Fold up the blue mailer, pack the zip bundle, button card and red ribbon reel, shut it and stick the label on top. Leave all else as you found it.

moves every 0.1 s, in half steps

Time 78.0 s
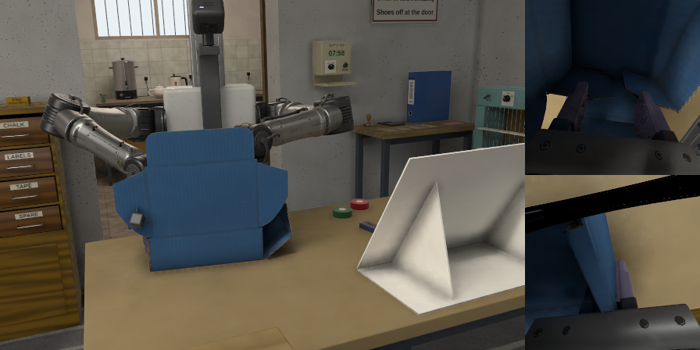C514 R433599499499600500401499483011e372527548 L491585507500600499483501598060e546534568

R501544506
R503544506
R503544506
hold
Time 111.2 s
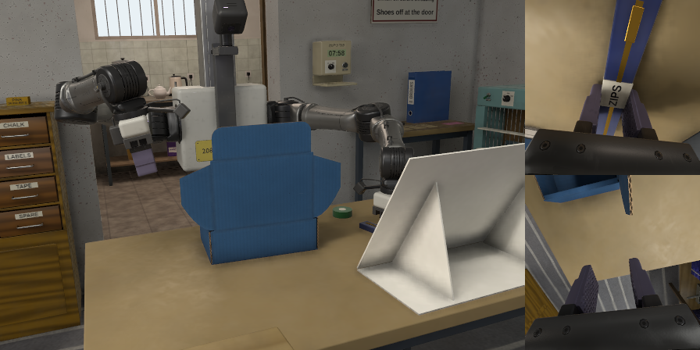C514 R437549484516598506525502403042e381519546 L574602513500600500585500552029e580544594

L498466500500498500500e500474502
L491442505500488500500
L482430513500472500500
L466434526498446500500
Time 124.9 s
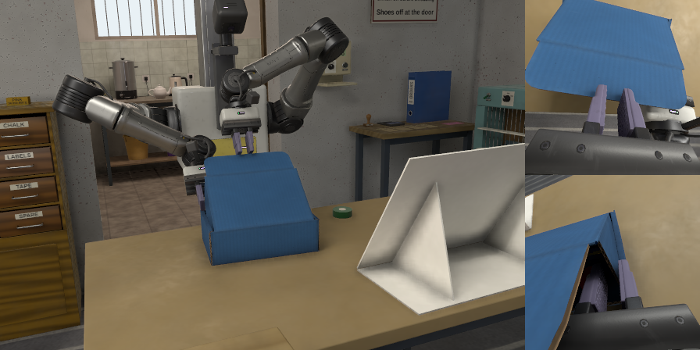C514 R464578516520553418402507481019e383516546 L486552536513587452403500475018e545484599

R473492533521498503500
R443494525525498504500
R423494502526494510500e407500539
R418494480523488517500e404508543
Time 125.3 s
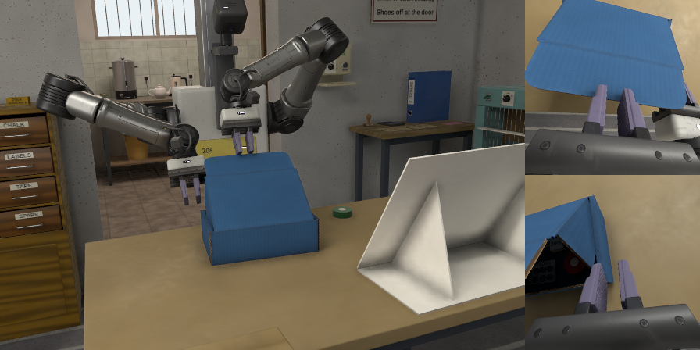C514 R451577519519568429402505478018e370514552 L486552536513587452403500475018e545484599

R443492460521472529500
R476490447521452543500
R499486439522442551500
R503486441520440553500
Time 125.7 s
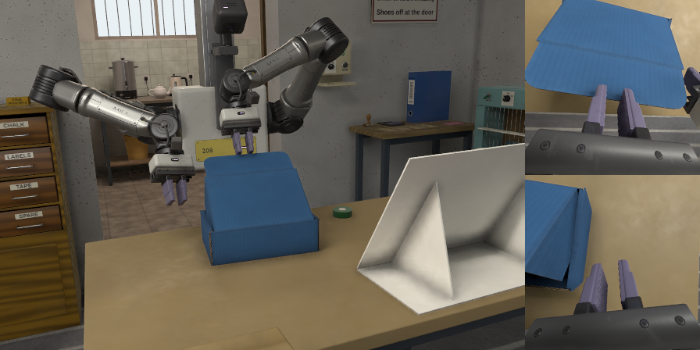C514 R446575508516583447418481446018e364509556 L486552536513587452403500475018e545484599

R503488453517448544500
R502492475510470525500
hold
R500502502500498502500
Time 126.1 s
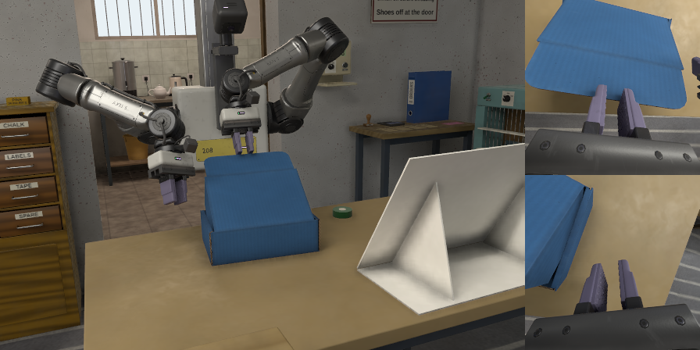C514 R446573503512588455433473431018e370506555 L486552536513587452403500475018e545484599

hold
hold
R512508462510476511482
R525518425520450521500e542554457
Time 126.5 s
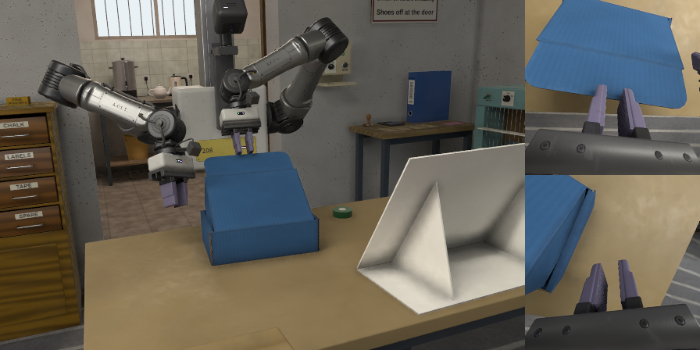C514 R448574498512591460443473422018e372507554 L486553536513587452403500475018e545484599

R530520406524440525500e556576447
R526522409526440524500e571580448
R525522411524440525500e594570453
R537526425524444523500e617558461
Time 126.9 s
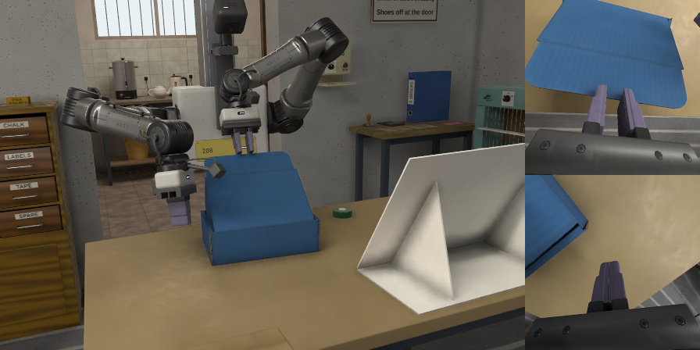C514 R454579479507598483486484402000e387523543 L486552536513587452403500475018e545484599

R556526443521448519500e635548473
R579528472516456514500e639542482
R602532504511470508500e629536494
R620534528507478507500e620534506
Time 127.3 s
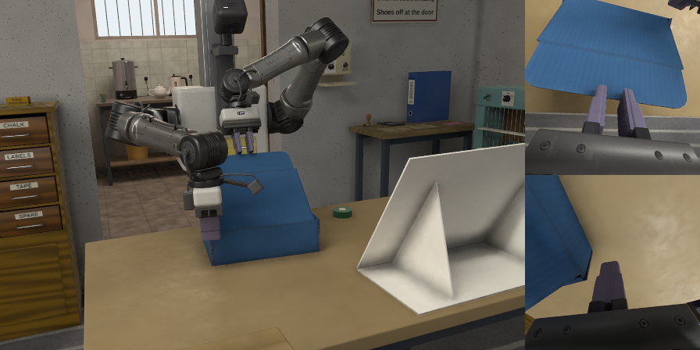C514 R472585476502600496515496401000e415532539 L486552536513587452403500475018e545484599

R625536537507482505500e622536515
R611534539507486503500e605532522
R585526539504490501500
R554518534
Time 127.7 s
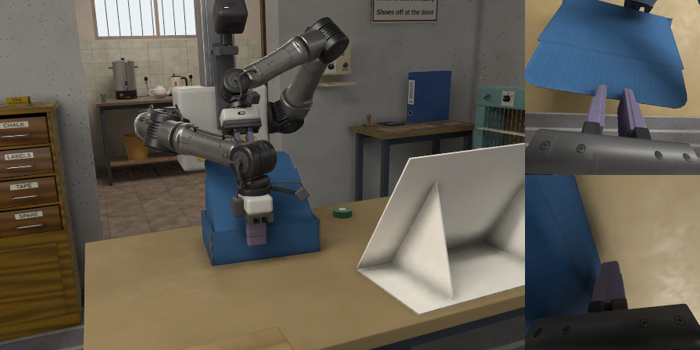C514 R493591484500600500525500403000e436538543 L486552536513587452403500475018e545484599

R528512526
R512508514
R503502506
hold
